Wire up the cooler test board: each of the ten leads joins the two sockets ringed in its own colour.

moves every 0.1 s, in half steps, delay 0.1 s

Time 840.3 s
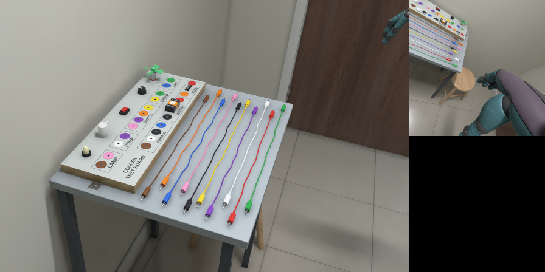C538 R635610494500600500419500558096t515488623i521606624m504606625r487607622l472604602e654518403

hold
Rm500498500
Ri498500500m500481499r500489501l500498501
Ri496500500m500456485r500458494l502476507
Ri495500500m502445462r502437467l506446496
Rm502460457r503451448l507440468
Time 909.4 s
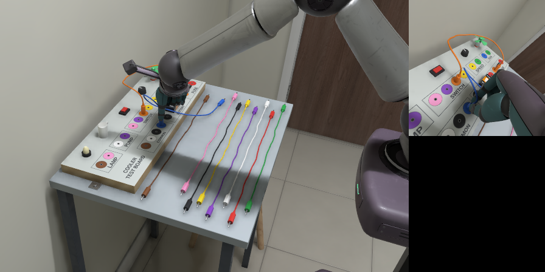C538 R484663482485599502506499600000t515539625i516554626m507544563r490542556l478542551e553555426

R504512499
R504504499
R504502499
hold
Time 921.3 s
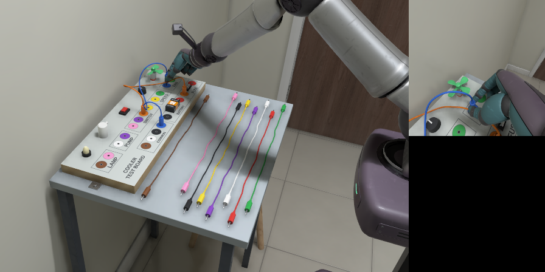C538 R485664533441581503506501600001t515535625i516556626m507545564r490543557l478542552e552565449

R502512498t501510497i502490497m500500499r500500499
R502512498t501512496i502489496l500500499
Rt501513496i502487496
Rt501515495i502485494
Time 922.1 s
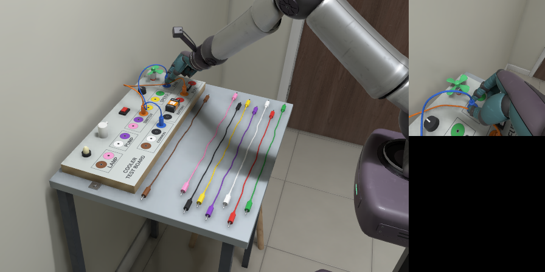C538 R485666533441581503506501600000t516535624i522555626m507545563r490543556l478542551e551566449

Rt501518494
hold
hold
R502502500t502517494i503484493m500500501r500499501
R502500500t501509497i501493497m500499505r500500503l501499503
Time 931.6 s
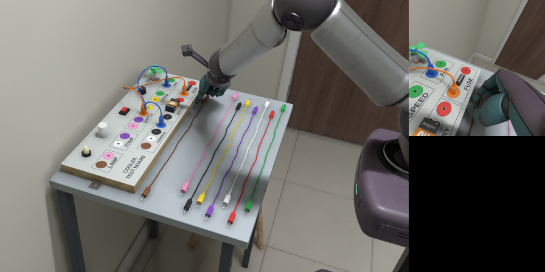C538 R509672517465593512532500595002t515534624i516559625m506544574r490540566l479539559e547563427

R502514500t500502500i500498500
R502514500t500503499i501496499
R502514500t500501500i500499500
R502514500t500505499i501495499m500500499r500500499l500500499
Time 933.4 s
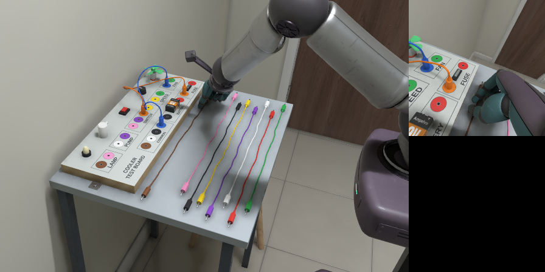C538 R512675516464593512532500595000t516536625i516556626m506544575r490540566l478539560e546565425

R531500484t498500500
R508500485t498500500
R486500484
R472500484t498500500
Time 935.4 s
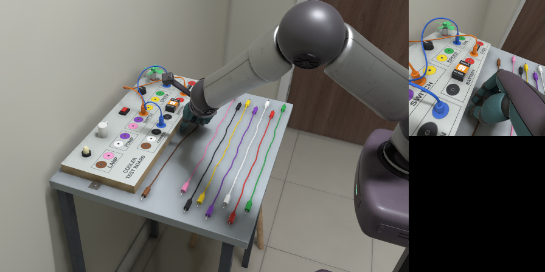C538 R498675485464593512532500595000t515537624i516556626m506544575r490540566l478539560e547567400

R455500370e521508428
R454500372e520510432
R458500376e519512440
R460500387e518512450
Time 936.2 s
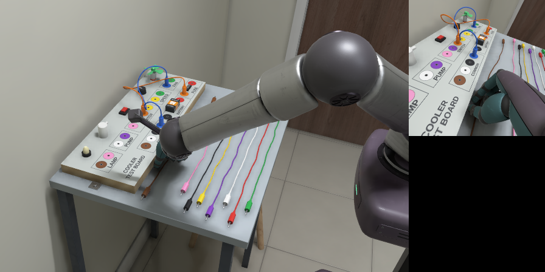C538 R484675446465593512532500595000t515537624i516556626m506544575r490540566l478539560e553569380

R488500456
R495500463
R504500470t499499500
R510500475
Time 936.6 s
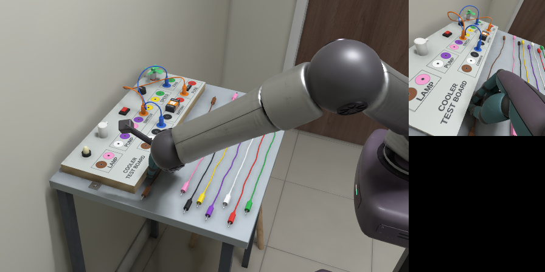C538 R482675438465593512532500595000t515537624i516556626m506544575r490540566l478539560e554570377

R515500478
R523500479t498498501
R533500479
R537500479
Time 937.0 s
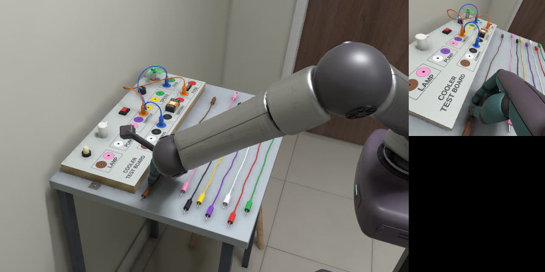C538 R483675434465593512532500595000t516537624i516556626m506544575r490540566l478539560e556570375

R535500481
R522500491
R508502499t497499500
hold
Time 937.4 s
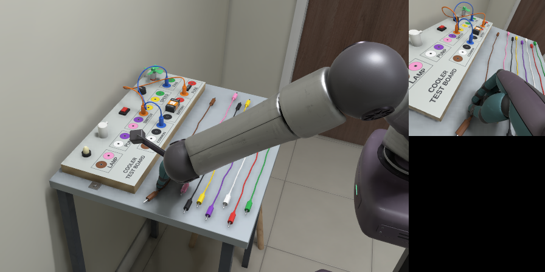C538 R489675431464593512532500595000t516537625i516556626m506544575r490540566l478539560e560568372

hold
hold
R502478502t498492499i499507499
R500456500500504500500t498491499i499507500
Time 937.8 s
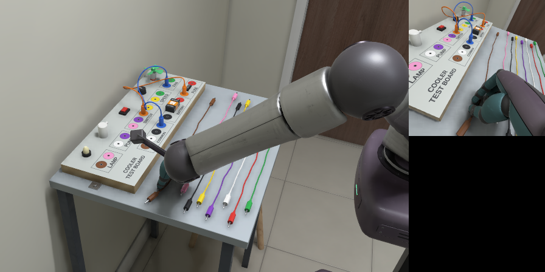C538 R489675431465593512532500595000t515536625i516556626m506544575r490540566l478539560e559568372

R497440495500526500500t499493499
R496442489500552498500t502499500
R492454487495574493500i500501500
R492468487490584486500
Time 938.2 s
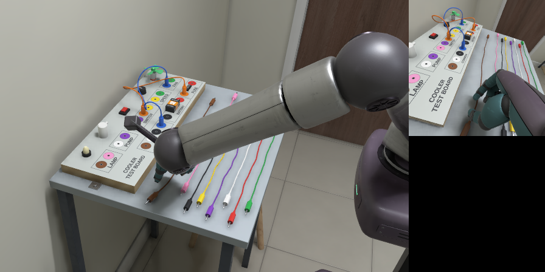C538 R488667430467593518547500588009t514529624i515563626m506544575r490540566l478539560e561565373

R492478489481588481500
R493486491473586476500t500501500
R493490493465586477500
R493492495459584480500
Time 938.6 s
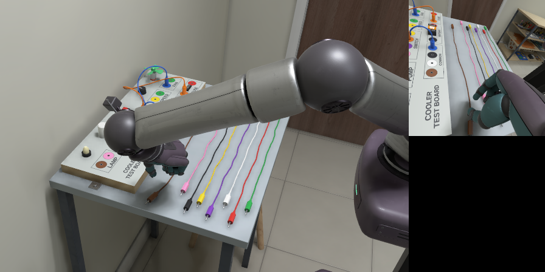C538 R487664428487597520583500556008t515530624i515563626m506544575r490540566l478539560e550572382

R494494497454582483500
R496496499451580487500
R498498502447578492500
R500500502444578498500
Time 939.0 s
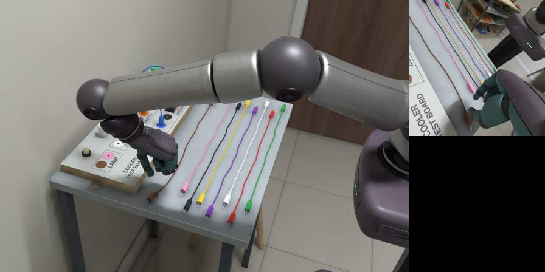C538 R486663426500600501598500519007t515531624i515563626m506544575r490540566l478539560e540580399

R500502500443576506500
R502504500440574511500
R504508499439572519500
R506512499438568525500
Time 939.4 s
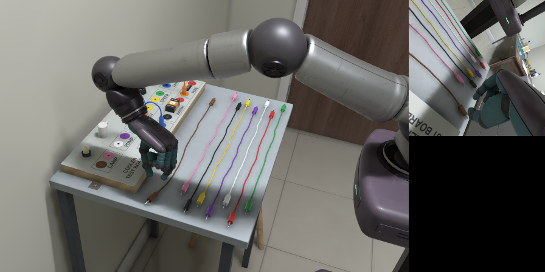C538 R486663425491594468596499472007t515531624i515563626m506544575r490540566l478539560e538580416

R507518497434558533500
R507526497434544539500
R504538499446528535500
R504546501462514527500
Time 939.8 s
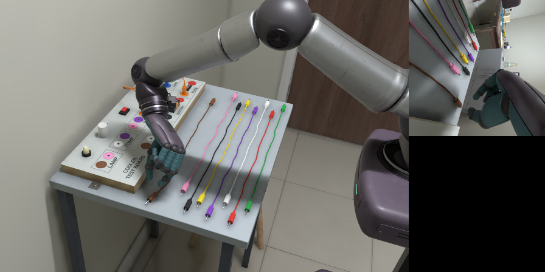C538 R485666423463574443583499444007t515531624i515563626m506544575r490540566l478539560e541574430

R502536498480506515500
hold
R502506500
hold
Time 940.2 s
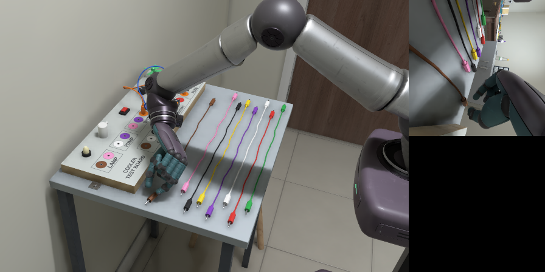C538 R485671422454562437580499441007t515531624i515563626m506544575r490540566l478539560e541577437

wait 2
R502498500
hold
R502502498497502504500
R504506499493504505500
R504510499491506509500
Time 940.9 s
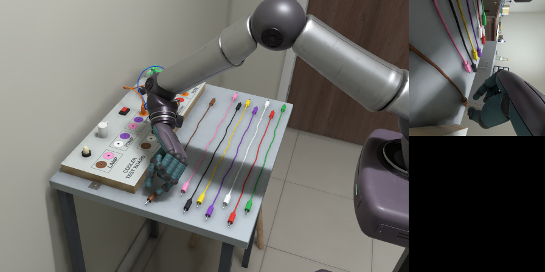C538 R485671423454562437580499441007t515531624i515563626m506544575r490540566l478539560e541578438

R504510499489506508500
R504510501
R502512500
R502514500
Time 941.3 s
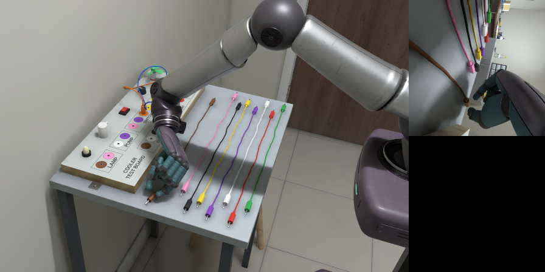C538 R485673422450557435579499438007t515531624i515563626m506544575r490540566l478539560e541579440

R502514500
R502514500
R502514500
R502510500
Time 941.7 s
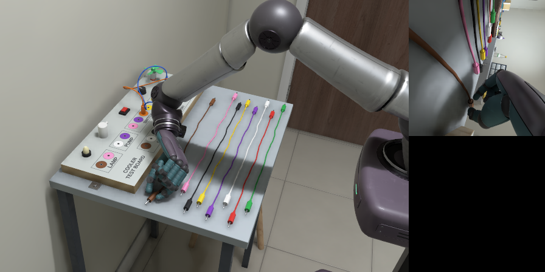C538 R485675422449556435578499438007t515531624i515563626m506544575r490540566l478539560e540581441

R502506500
R502498500
hold
hold
Rt501499501
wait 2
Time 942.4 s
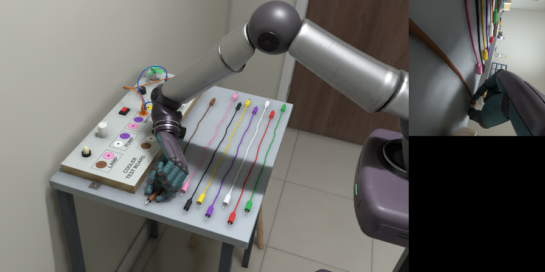C538 R485676422449556435578499438008t514530625i515563626m506544575r490540566l478539560e540581441

Rt501503500i500497500
Rt501506500i501495500
Rt501507500i501495500
Rt501506500i501494500
Rt500503499i500496499
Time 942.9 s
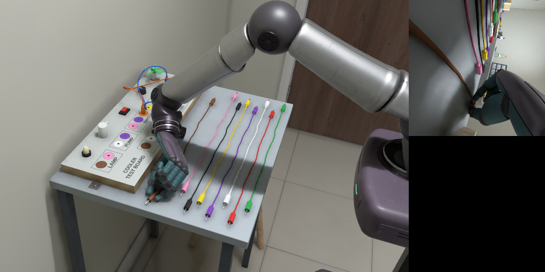C538 R485676422449556435578499438002t515535625i516560626m506544575r490540566l478539560e540581441

Rt501507497i501493497m500500499r500500499l501500499
Rt501512495i502488495m500500497r500500497l501500497
Rt501510497i501490497
Rt501506498i501493498m500500497r500500497l501500497
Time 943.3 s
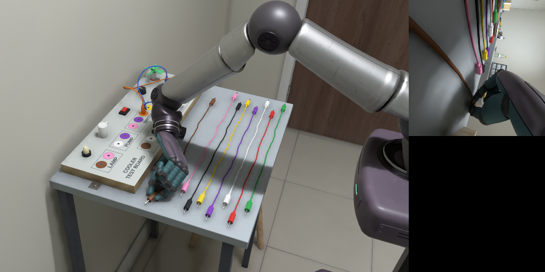C538 R485676422449556435578499438000t515536624i516558625m506544574r490540565l479539559e540581441

Rm500500497r500500497l501500497
Rm500500497r500500497
Rt501507498m500500497r500500497l500501498
hold
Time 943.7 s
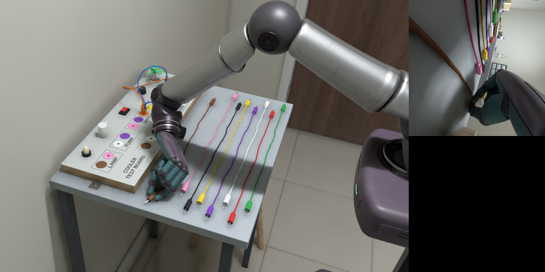C538 R485676422449556435578499438000t515536624i516558626m506544570r490540561l479539555e540581441

Rm500500497r500501498l500501499
hold
R504488501
R504472501m500500499r499501499l500501499
R508448499
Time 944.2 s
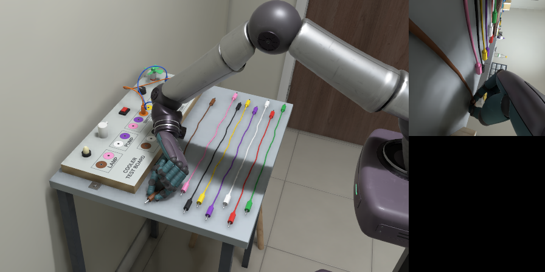C538 R485676422449556435578499438000t515536624i516558625m506544566r490541559l479540553e540581441

R512426500
R524404500509500493500
R534388503521500483500
R537388508537492471500
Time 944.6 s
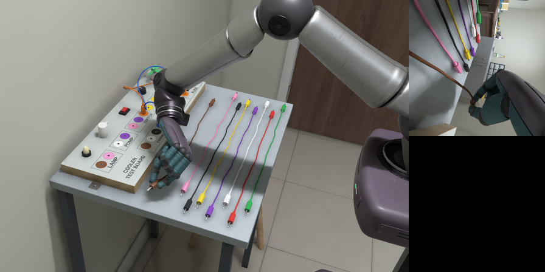C538 R487664422450559436578499438000t515536624i516558625m506544566r490541558l478541553e544573439

R532402513550480463500r500501500
R523424520558466462500t501509497i502492497m500500499r500501499
R515442522562454465500t501510497i502490497m500501498l500500499
R508458526561446469500t501512496i502489496m500501498r500501498
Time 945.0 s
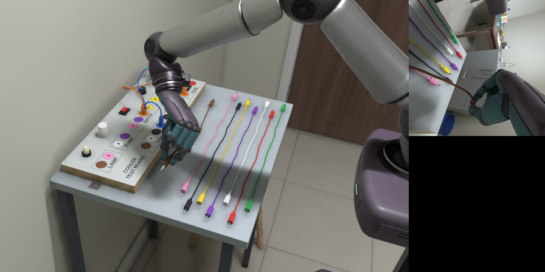C538 R493650425470581451585499447000t515536624i516558625m506544565r490542558l478541553e550560429

R504468525560440475500t501513496i501487495m500500498
R502476527560438481500t502514496i502486495
R500480524559434486500m500500499l500500499
R500484526556432492500t502515495
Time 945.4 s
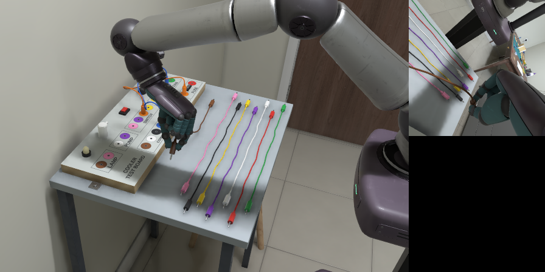C538 R494645429492596472596500473000t515536624i516557625m506545563r490543556l478541552e547563419

R498488526555430498500
R498492528554428504500t501514495
R498494528551428508500
R498496530549426511500
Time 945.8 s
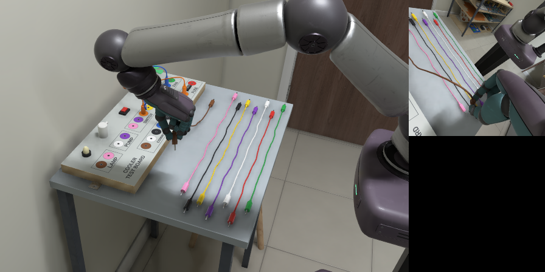C538 R494643435499600501599501511000t515537624i517558626m506545563r490543556l478541551e548563407

R495498532546424517500
R493502535541422520500
R492506537537422524500
R490508541533420525500
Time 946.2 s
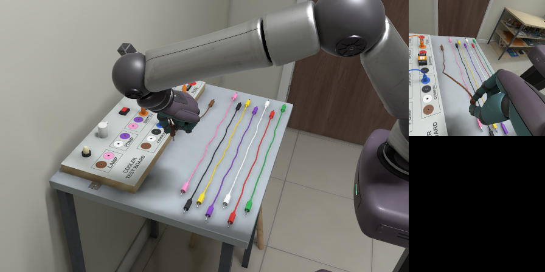C538 R493643440485596524587501550000t514537624i517558626m506545563r490543556l478541551e556557394

R488512543528420526500
R483516546520416527500t503513495
R479520547515416524500
R470530552508416517500
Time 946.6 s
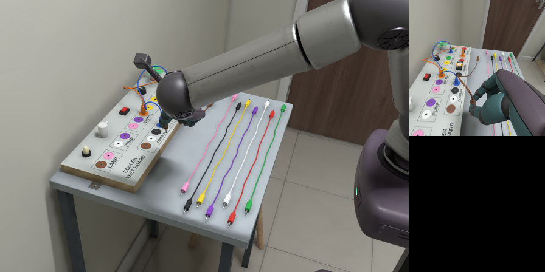C538 R489644449457586526552501585000t515537624i517558626m506545563r490543556l478541551e566551388

R459542557504418511500
R454558552501434504500
R455572544500458502500
R467574530500480500500
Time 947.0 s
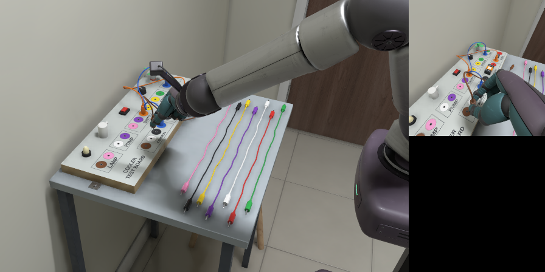C538 R481651456444583507513500599000t515537624i517558626m506545563r490543556l478541551e565551388

R479566517500492500500
R491546509t502512496
Rt501508498i500490496
Rt501505499i500493498
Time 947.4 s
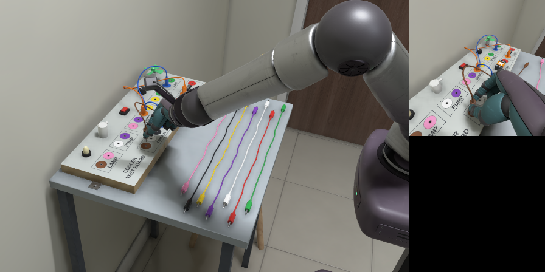C538 R477661459444583504507500600000t515537624i517558626m506545563r490543556l478541551e557560387

Rm500500501r500500501l501500501
Rt501507498i501494498
Rm500499502
R502500500t501508498i501492498
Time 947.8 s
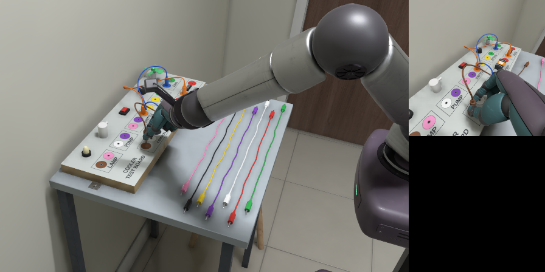C538 R477662459444583504507500600001t515536624i516558625m507545564r490543557l478541552e556561386

R504504501497500504500
R504508499495500507500i501492497m500500499
R504510501
R502510500
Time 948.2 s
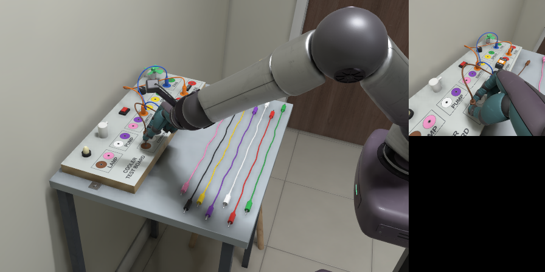C538 R477663459442582502507502600000t515536625i516558626m507544564r490543557l478541552e555562386

R502508500
R502508500
R502508500
R504510501
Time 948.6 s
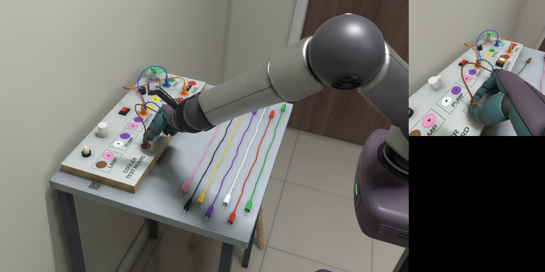C538 R477664459442581502507503600000t515536625i516558625m507544564r490543557l478541552e555564384

R502512500
R504512501t500510497i501491497m500501500r500500499
R502510500t500511497i502490497m500501499
Rt500513496i502488496l500500499
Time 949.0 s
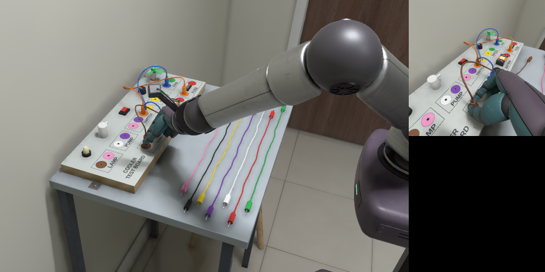C538 R477666459442581502507503600000t516536625i516557625m507545564r490543557l478541552e554566383

Rt500515495i502486495
Rt500516494i502484494r500501499
Rt501517494i503483494
R502498500
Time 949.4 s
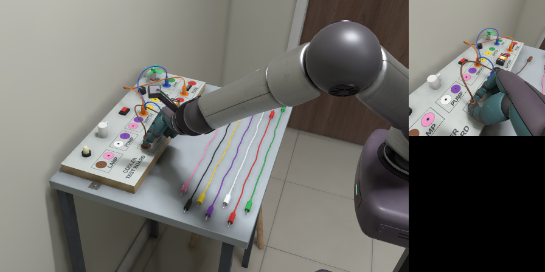C538 R477666459441581502507503600000t516537624i516558625m507545563r490543556l478541551e554566383

Ri503483493
hold
hold
hold
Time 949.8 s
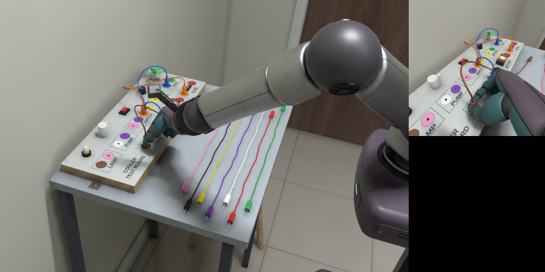C538 R477666459442581502507502600000t515536624i516557625m507545563r490543556l478541551e554566383

R502500500t500509497i501491497
R502502500t501500500i500499500
Rt500498500i500502500
Rt500496500i500504500
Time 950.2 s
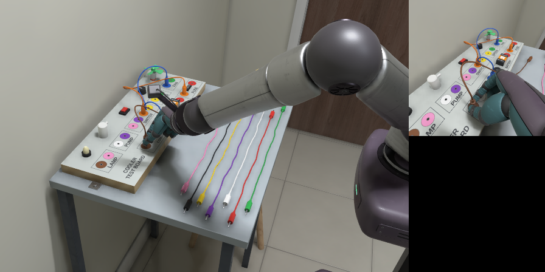C538 R477666459442581502507502600002t516535625i516558626m507545563r490543556l478541551e554566383

hold
hold
R504498503t500498500m500499503r500498502l500499501
Rt500499500m500498504r500499504l500499503
Rm500499507r500498507l501498506
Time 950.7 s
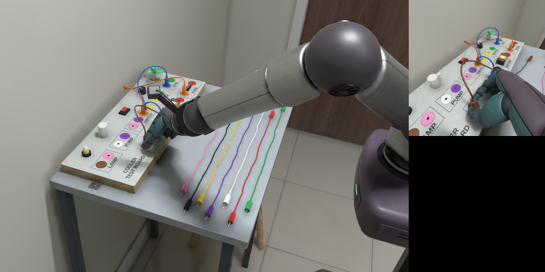C538 R477666459442581502507503600007t515532625i516562625m507545564r490543556l478541551e554566383

hold
R500496502499500490500m500500503r500500504l501500502e500480528
R497488504500500474500m500500502r500500502l500500502
R493480503498500457500m500500502r500500502
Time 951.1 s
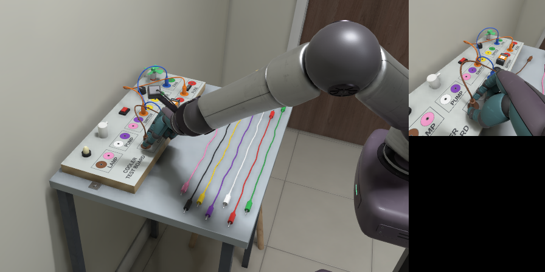C538 R477666459442581502507503600007t515531625i516562626m507544570r490541563l479539556e554566384

R491472505498498447500
R490470502498498445500m499500502r500499502l500500502
R490470502498498443500m499500502l501500502
R492478501499498453500m500500502
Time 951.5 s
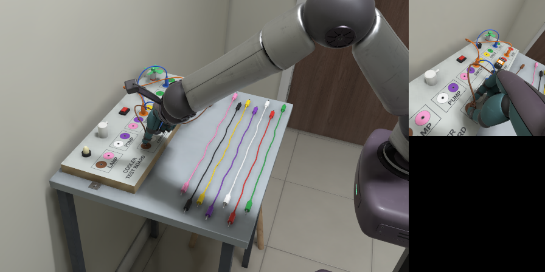C538 R477664459465594502507501600007t515531625i516562626m506543572r490541565l478539558e554556402

R496486501498500469500
R502494500498500486500
hold
hold
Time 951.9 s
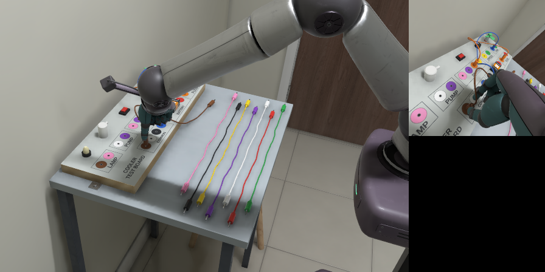C538 R476661459485599501507500600007t515531625i516562626m507543574r490540566l479539560e552557409

R502498502
Rt500506500i500495500
hold
R502500502i500495500
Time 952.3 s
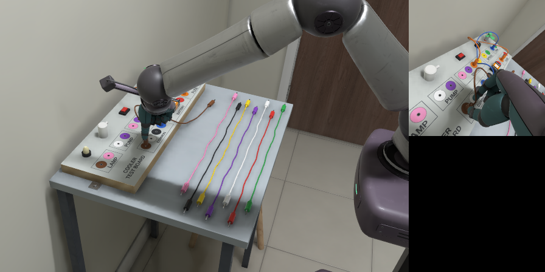C538 R476661459486599501507500600005t515532625i516561626m507543574r490540566l479539560e552557410

Rt500505500i501494500
Rt500505500i501495500
Rt500502500i501495500
Rt500507498i501492498m500500499r500500499l500500499
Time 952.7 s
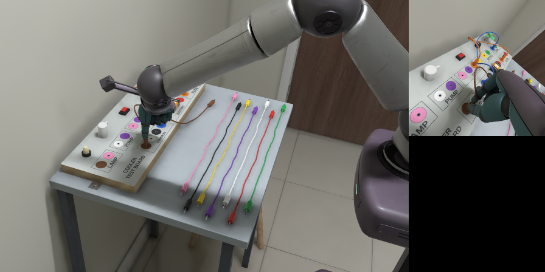C538 R476661459486599501507500600000t515538625i516555626m507543574r490540566l479539560e552557410

Rt501512496i502487496m500500497r500500497l500500498
Rt501515495i502485495l500500497
Rm500500497r500500497
Rt501515495m500500497r500500497l501501497
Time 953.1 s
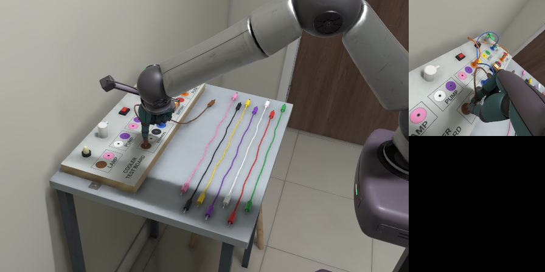C538 R476661459486599501507500600000t515538625i516553626m507543571r490540564l479539557e552557410

Rm500500497r500500497
Rm500500497r500500497l501501498
R502508500m500500497r500500497l500500498
R502514502
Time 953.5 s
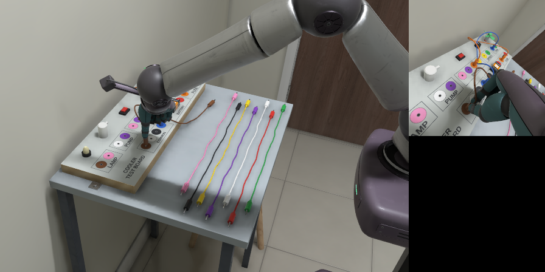C538 R476661459486599501507500600000t515538625i516553626m507544568r491540560l479540554e552557410

Rm500500497r500501498l500500498
R504512501
R504510501
Rm500501498r499501499l500501499
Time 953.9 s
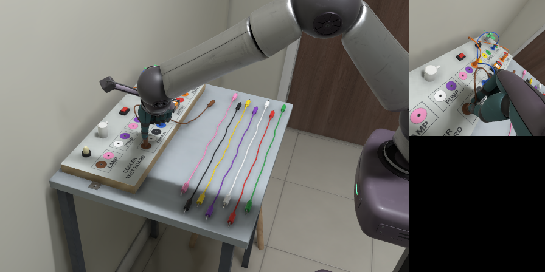C538 R476662460485599501507500600000t515538625i516553626m507544564r491541558l479540552e551558410

hold
hold
R504516501r500501499l500501499
R504524501
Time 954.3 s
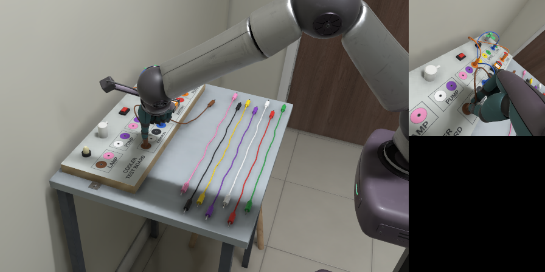C538 R476662460485599501507500600000t515538625i516553626m507545563r490541557l478541552e551558409

R504530501
R504532501
R506532501
R504536501
